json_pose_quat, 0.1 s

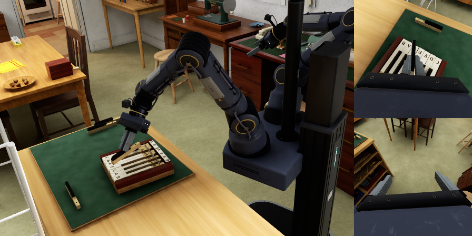R 298 -308 246, 80 14 -59, 23 -97 9, 110. L 366 509 120, -2 69 -72, 100 3 0, 9. Base. Camera -545 1221 844, 59 -65 -48, -77 -63 -9
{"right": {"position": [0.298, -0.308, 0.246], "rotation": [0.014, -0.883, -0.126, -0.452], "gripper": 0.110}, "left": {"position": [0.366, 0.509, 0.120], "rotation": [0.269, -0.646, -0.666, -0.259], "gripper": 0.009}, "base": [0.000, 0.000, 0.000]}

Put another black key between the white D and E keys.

{"right": {"position": [0.298, -0.308, 0.247], "rotation": [0.014, -0.883, -0.126, -0.453]}, "left": {"position": [0.372, 0.489, 0.120], "rotation": [0.246, -0.699, -0.610, -0.281], "gripper": 0.000}}
